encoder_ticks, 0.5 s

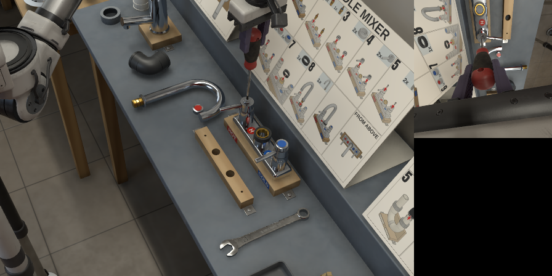R joints -38 118 80 92 62 102 -157, 715 -106 290, -2 7 -100, -99 -15 0, 31. Torso joints 607. Base. Camera 214 -896 1108, 29 57 -77, 90 -45 0
1620,3394,2954,3091,2759,3212,262,31,607,0,0,2048

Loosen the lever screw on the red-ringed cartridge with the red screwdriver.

1619,3395,2938,3082,2757,3226,319,0,607,0,0,2048
